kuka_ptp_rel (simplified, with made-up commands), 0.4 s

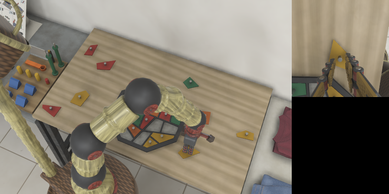R joints 26 9 39 105 1 28 -132, 446 -202 56, 1 0 -100, -96 -27 -1, 25. Torso joints 266. Base. Camera -194 -435 1550, 42 32 -85, 59 -81 -1

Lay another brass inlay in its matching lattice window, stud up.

PTP_REL {A1 -0.12, A2 0.12, A3 -0.04, A4 -0.11, A5 -0.24, A6 0.12, A7 0.38}
